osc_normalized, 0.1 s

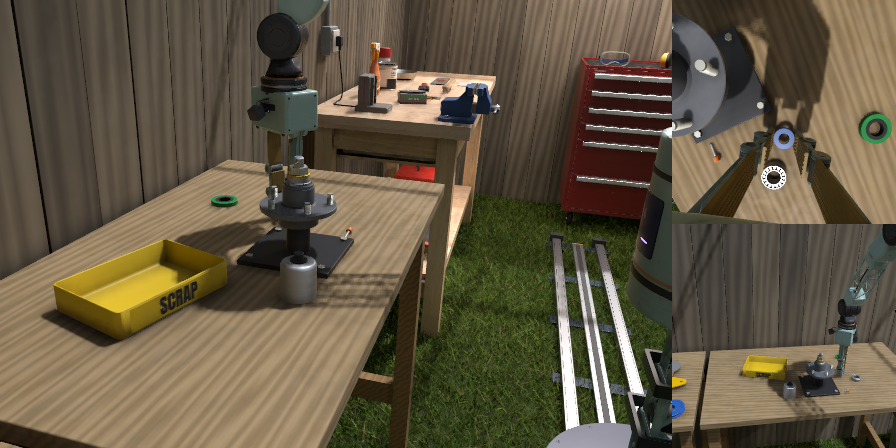R 850 113 39, -1 0 -100, 84 -55 -1, 38. Base. Camera 423 1234 460, 25 -90 -36, -96 -28 3

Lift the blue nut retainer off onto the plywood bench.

[-0.001, -0.001, -0.018, 0.000, 0.000, 0.000, 0.67, 0.000, 0.000, 0.000]
